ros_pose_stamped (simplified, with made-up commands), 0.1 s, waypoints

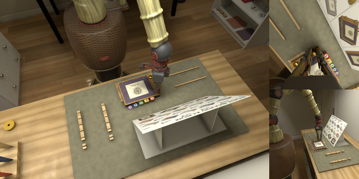R 513 229 60, 1 0 -100, 89 -45 1, 18. Base. Camera 943 12 831, -51 11 -85, 28 96 -4
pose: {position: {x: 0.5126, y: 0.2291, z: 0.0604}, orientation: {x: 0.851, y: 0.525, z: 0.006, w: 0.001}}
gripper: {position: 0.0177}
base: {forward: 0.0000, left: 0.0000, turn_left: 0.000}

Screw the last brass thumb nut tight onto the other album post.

pose: {position: {x: 0.5129, y: 0.2293, z: 0.0608}, orientation: {x: 0.993, y: 0.115, z: 0.004, w: -0.003}}
gripper: {position: 0.0000}
base: {forward: -0.0002, left: -0.0007, turn_left: 0.000}
